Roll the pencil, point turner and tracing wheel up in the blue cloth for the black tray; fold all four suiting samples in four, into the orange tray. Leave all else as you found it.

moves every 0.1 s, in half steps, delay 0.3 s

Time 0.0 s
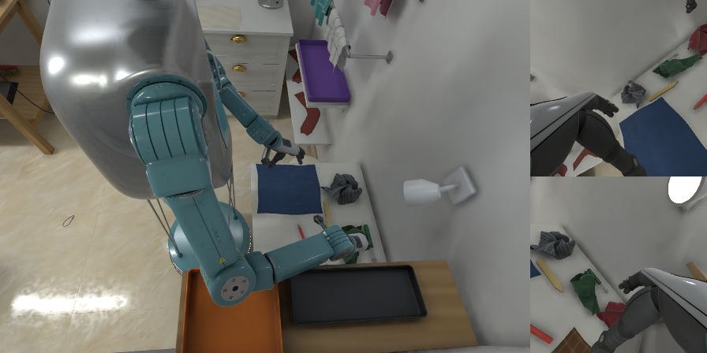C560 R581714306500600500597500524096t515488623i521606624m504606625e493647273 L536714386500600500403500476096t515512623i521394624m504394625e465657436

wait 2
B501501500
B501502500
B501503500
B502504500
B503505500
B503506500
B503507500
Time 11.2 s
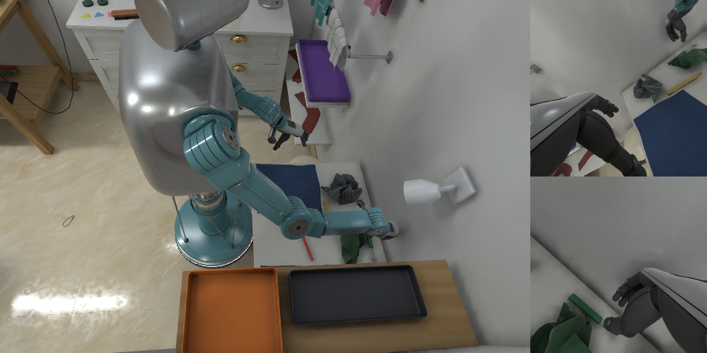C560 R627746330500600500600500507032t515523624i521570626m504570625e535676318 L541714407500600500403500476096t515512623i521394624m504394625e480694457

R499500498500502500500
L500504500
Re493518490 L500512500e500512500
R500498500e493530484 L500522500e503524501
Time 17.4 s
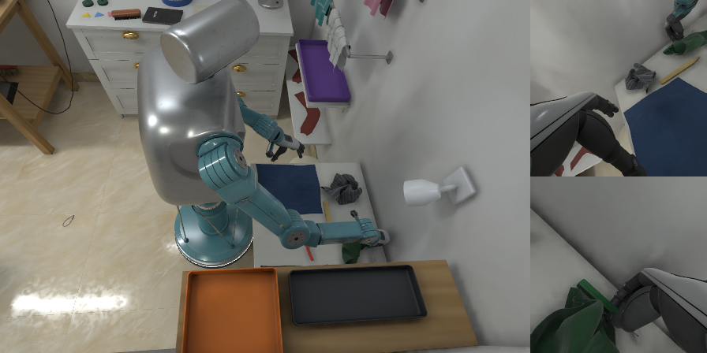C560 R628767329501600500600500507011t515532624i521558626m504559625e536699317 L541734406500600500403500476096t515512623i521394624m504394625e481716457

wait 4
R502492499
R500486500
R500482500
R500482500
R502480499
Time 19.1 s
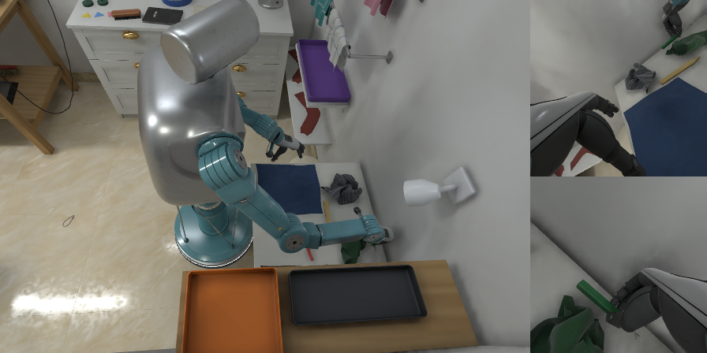C560 R629759329501600500600499507011t515532624i521558626m504559625e534699314 L541734406500600500403500476096t515512623i521394624m504394625e481716457

R493452505 L502480530500510500500
R492440508 L501474537500512500500
R490444511 L502474539500512500500
R477464528 L505478550500510500500
R464484547501500502500 L506482563500508500500
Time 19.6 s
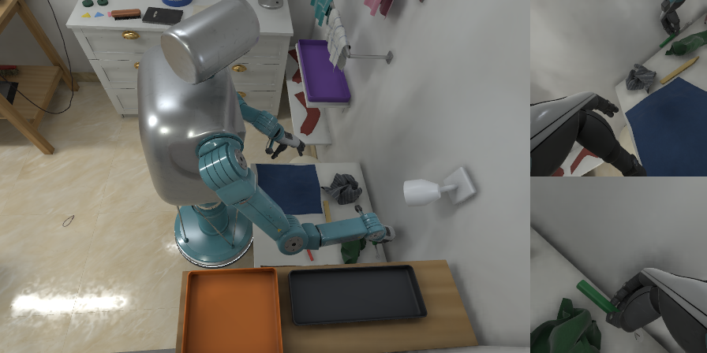C560 R628753330501600500600499507011t515532624i521558626m504559625e533699311 L541731410500600500402500480096t515512623i521394624m504394625e481715462

R455496557 L505484570500508500500e488484567
R456496559 L505484572500508500500e487482569
R455498557 L505484572500508500500
R458498553 L506486567500508500500
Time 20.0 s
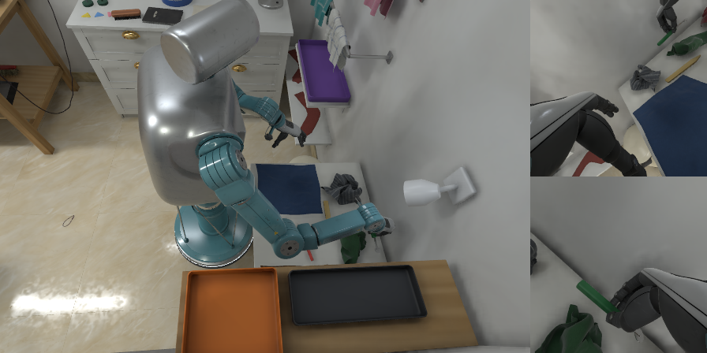C560 R622746337500600500600500507011t515532624i521558626m504559625e529702310 L542726422500600500401500487096t515512623i521394624m504394625e480713473

R473498534 L503490542
hold
L500500500
hold
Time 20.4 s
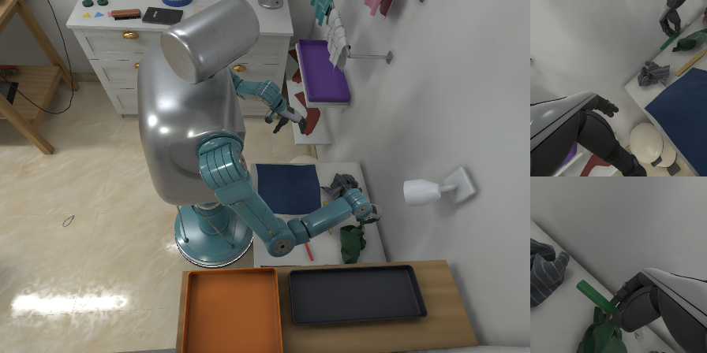C560 R613746348500600500600500507011t515532624i521558626m504559625e524706313 L543723436500600500400500493096t515512623i521394624m504394625e477709485

B500501500
B496509500
B491523500
R497496503 B487534501
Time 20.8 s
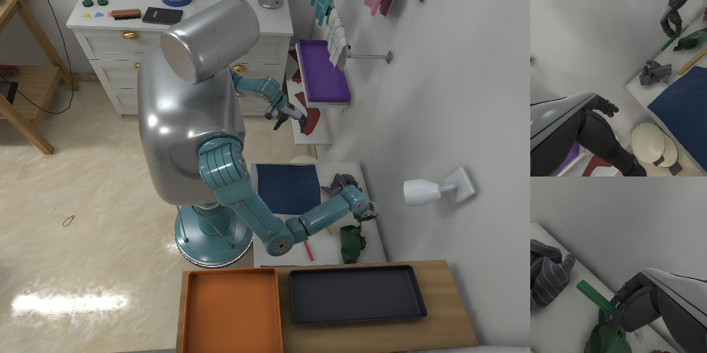C560 R613746349500600500600500507011t515532624i521558626m504559625e524706313 L543723437500600500400500493096t515512623i521394624m504394625e476709485

B486537501
B488530500
B494516500
hold
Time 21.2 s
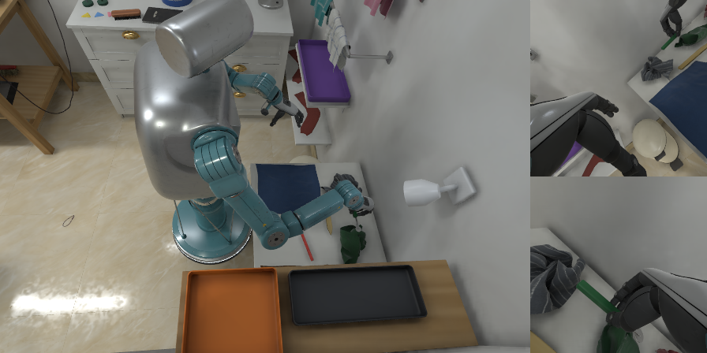C560 R606746358500600500600500507011t515532624i521558626m504559625e517706324 L536723446500600500400500493096t515512623i521394624m504394625e469709496

hold
hold
hold
hold
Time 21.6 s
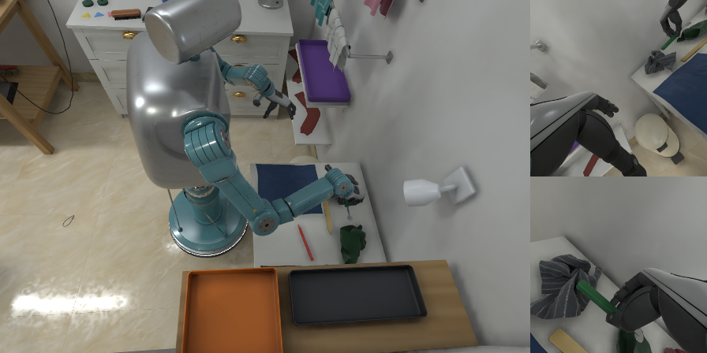C560 R603746364500600500600500507011t515532624i521558626m504559625e514706328 L533723452500600500400500493096t515512623i521394624m504394625e466709499

hold
hold
R500500500
R500502500e499492503 L500502500e494492501
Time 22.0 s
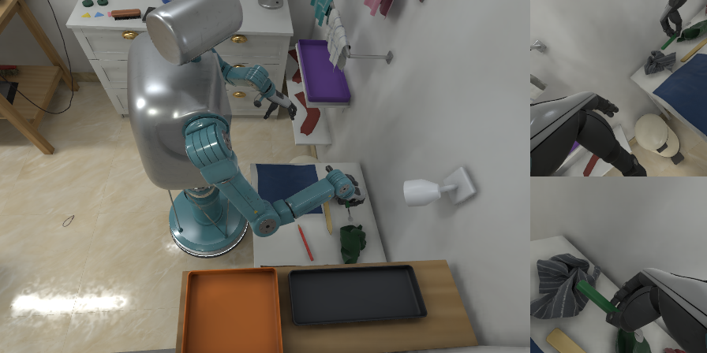C560 R603746363500600500600500507011t515532624i521558626m504559625e515706327 L533723451500600500400500493096t515512623i521394624m504394625e466709499

Re495484504 Le487484501
Re494478507 Le483478501
Re494474507 Le481474502
Re495468509 Le479468503
R500502500e493464510 Le477464502
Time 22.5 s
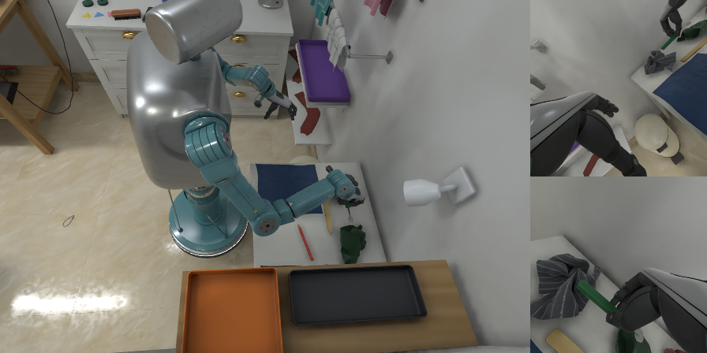C560 R603746363500600500600500507011t515532624i521558626m504559625e514703328 L533723451500600500400500493096t515512623i521394624m504394625e464706499

Re494460511 Le476460500
Re495458513 Le476460500
Re498458514 Le478458499
Re498458514 Le479460498
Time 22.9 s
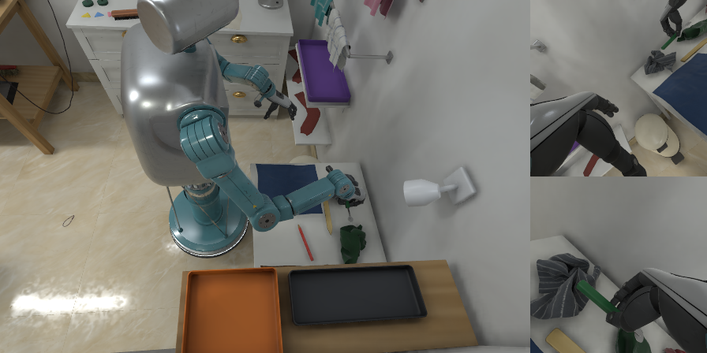C560 R603746363500600500600500507011t515532624i521558626m504559625e513696330 L533723451500600500400500493096t515512623i521394624m504394625e460699499

Re500458515 Le481460497
R500498500e500460515 Le485462496
Re502462514 Le488466497
Re503468512 Le489472496
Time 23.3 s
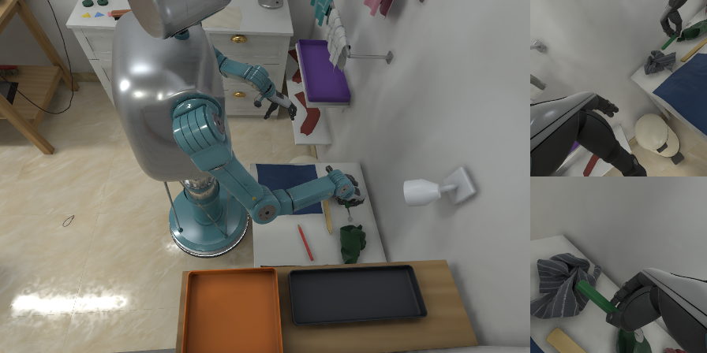C560 R603746364500600500600500507011t515532624i521558626m504559625e512687333 L533723451500600500400500493096t515512623i521394624m504394625e456690499

Re502474510 L500498500e492478497
R500498500e501480508 Le495484498
Re502488504
hold
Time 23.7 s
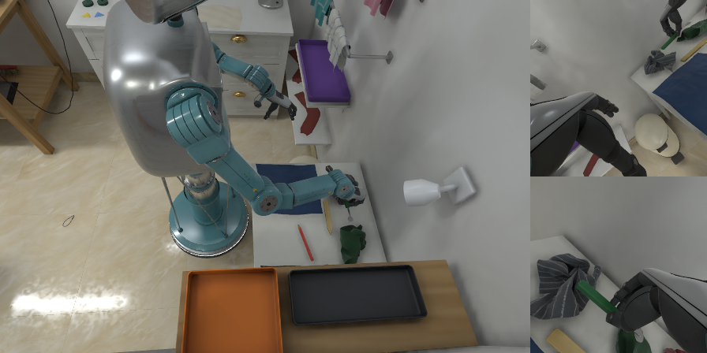C560 R603746364500600500600500507011t515532624i521558626m504559625e513680336 L533723451500600500400500493096t515512623i521394624m504394625e453684498

hold
R494498501
R459500511
R421502524
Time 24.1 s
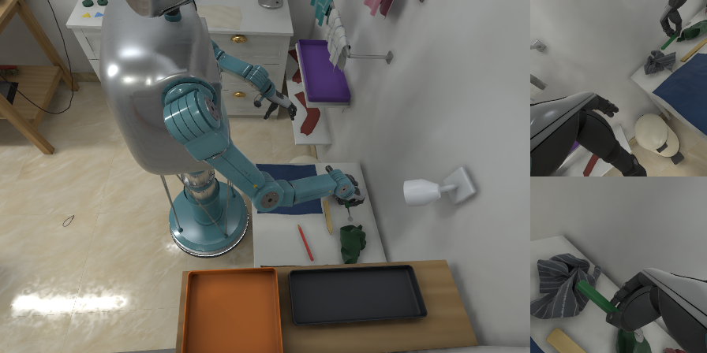C560 R603746364500600500600500507011t515532624i521558626m504559625e513678337 L533723451500600500400500493096t515512623i521394624m504394625e453683498

R402504530
R400502531
R401504533500502500500
R403504532
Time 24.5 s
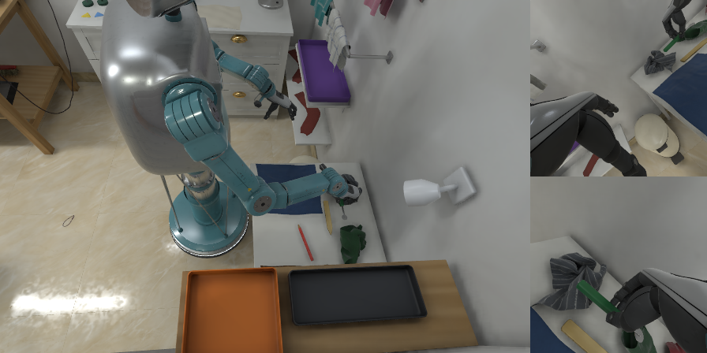C560 R592746367500600500600500507011t515532624i521558626m504559625e501684333 L533723451500600500400500493096t515512623i521394624m504394625e453683498

R407508532
R414512533
R417516534
R419516534
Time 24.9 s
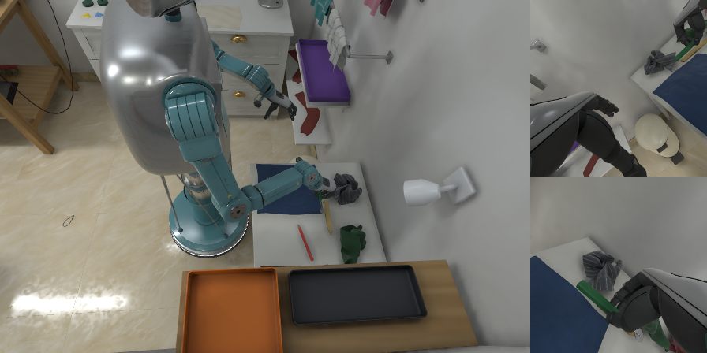C560 R571747373501600500600499506011t515532624i521558626m504559625e484689332 L533723451500600500400500493096t515512623i521394624m504394625e453683498

R419516534e443502505
R419514534e457498493
R419514534e457496493
R422516532e463496495
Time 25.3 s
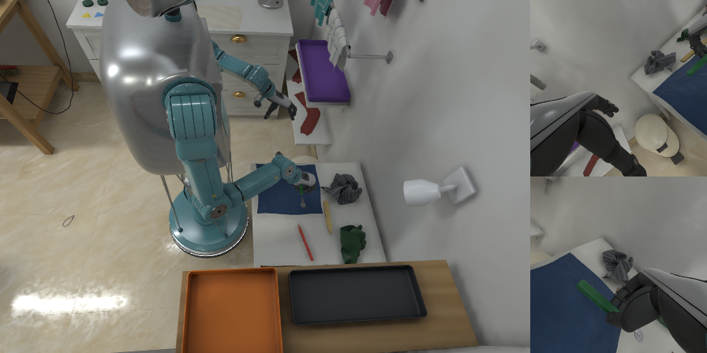C560 R553750380501600500600499506011t515532624i521558626m504559625e471691333 L533723451500600500400500493096t515512623i521394624m504394625e453683498

R441524524e480498494
R464532512e492500497
R476536506
R478534505
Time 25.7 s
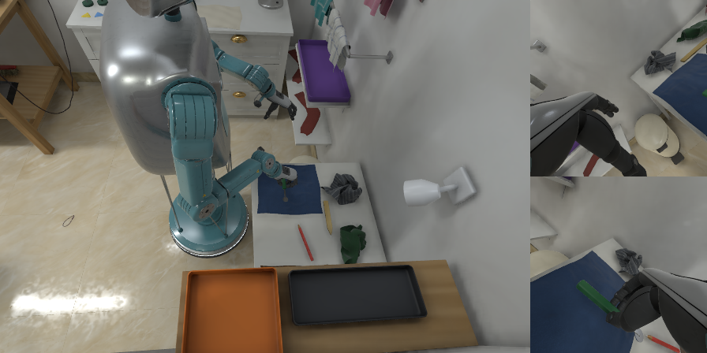C560 R537753387501600500600499506011t515532624i521558626m504559625e463690332 L533723451500600500400500493096t515512623i521394624m504394625e453683498

R485526505
R494520501
R500516500e508500499
R502516499e515500495
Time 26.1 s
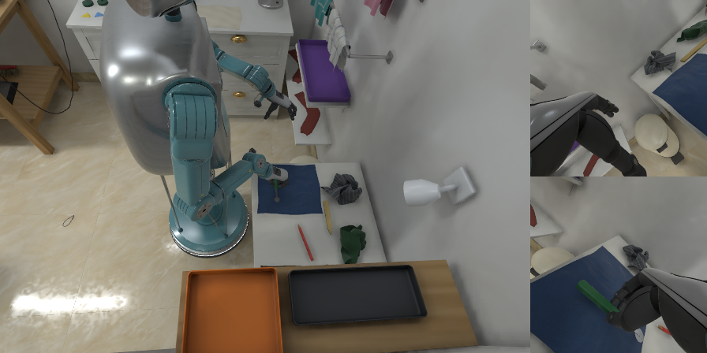C560 R531760389500600500600500506011t515532624i521558626m504559625e462690333 L533723451500600500400500493096t515512623i521394624m504394625e453683498

R502516499e517500495
R500514500e515500495
R500508500
hold
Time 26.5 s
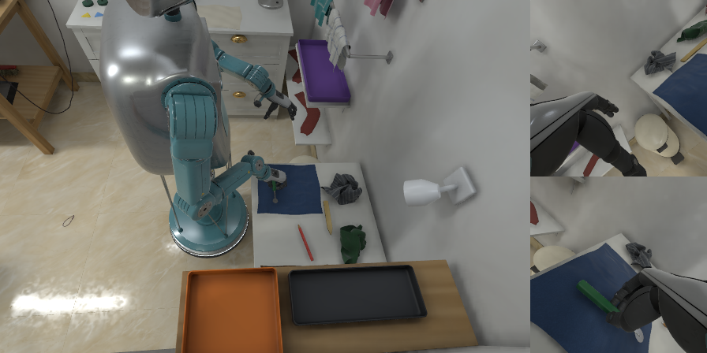C560 R531764389500600500600500506011t515532624i521558626m504559625e464690333 L533723451500600500400500493096t515512623i521394624m504394625e453683498

hold
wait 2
Rt501509498i500494498m500498499
R500500500t501500500i500499500m500499500
R500502500t500499500i500501500m500501500
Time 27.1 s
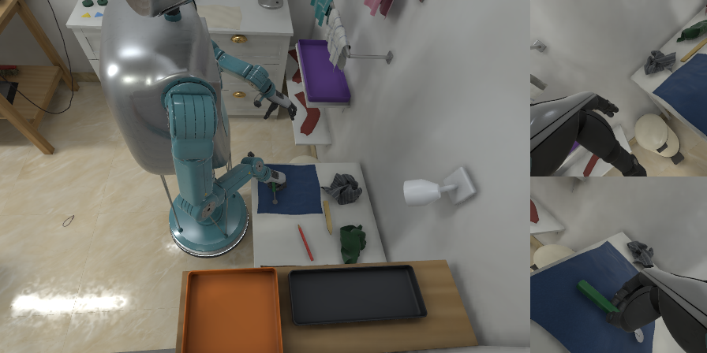C560 R531765389500600500600500506011t515532624i521558626m504559625e465690333 L533723451500600500400500493096t515512623i521394624m504394625e453683498

Rt500499500i500502500m500502500
Rt500499500i500502500m500503500
Rt500498500i500503500m500503500
Rt500493499i500508499m500507500
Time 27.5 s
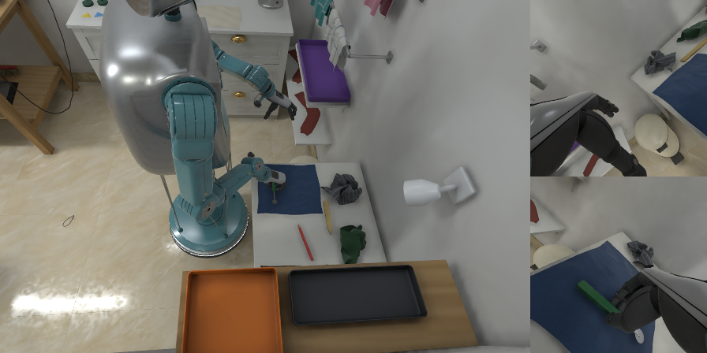C560 R531766389500600500600500506015t515530625i521560626m504560625e465690333 L533723451500600500400500493096t515512623i521394624m504394625e453683498

Rt500495499
Rt500497500
Ri500502500m500502500
hold
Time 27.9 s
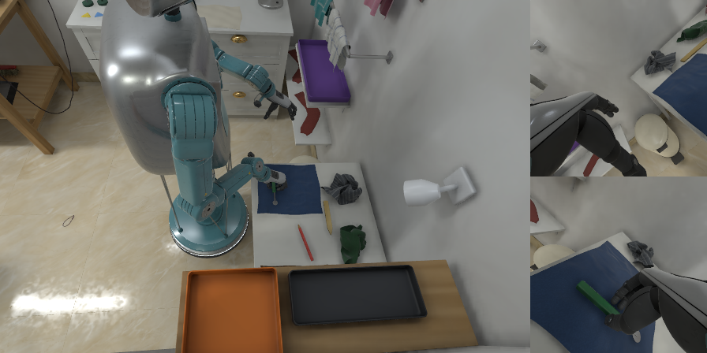C560 R531766389500600500600500506026t515525624i521566625m504566625e465690333 L533723451500600500400500493096t515512623i521394624m504394625e453683498

hold
R500502500
hold
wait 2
R500486500
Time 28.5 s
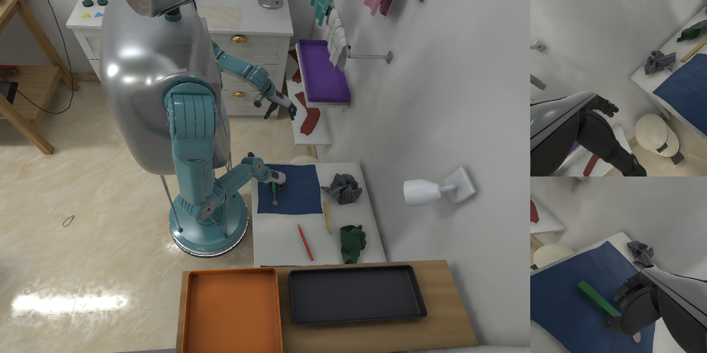C560 R531766389500600500600500506028t515525625i521568625m504568625e465690333 L533723451500600500400500493096t515512623i521394624m504394625e453683498

R500472500
R500464500
R502466495
R518478466500496500500
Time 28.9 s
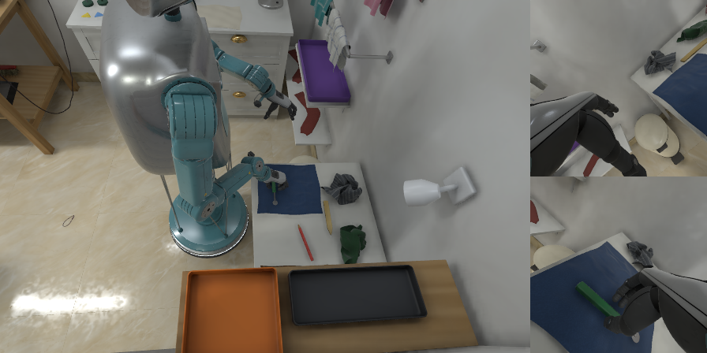C560 R531763389500600500600500506028t515525625i521568625m504568625e465690332 L533723451500600500400500493096t515512623i521394624m504394625e453683498

R535490436500490500500
R546496421500488500500
R547498418500488500500
R545498419500488500500e543468429
